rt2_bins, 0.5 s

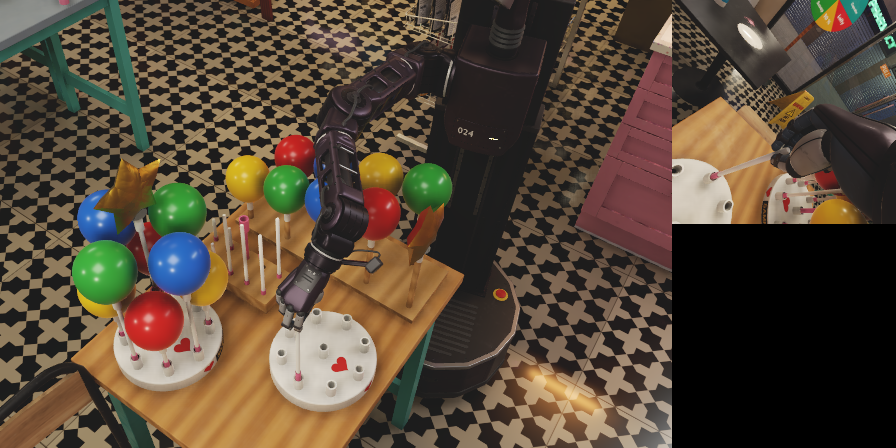R 718 -194 251, 4 -15 -99, 97 -23 8, 1, tips 13 33 104, 20 47 105, 5 47 105, -8 34 51, -18 34 46. Base. Camera 1314 43 1204, -65 -20 -74, -34 94 4

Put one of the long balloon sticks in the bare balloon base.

0 127 128 120 127 126 128 255 128 128 128 128 128 128 128 128 128 128 128 128 128 128 128 128 128 128
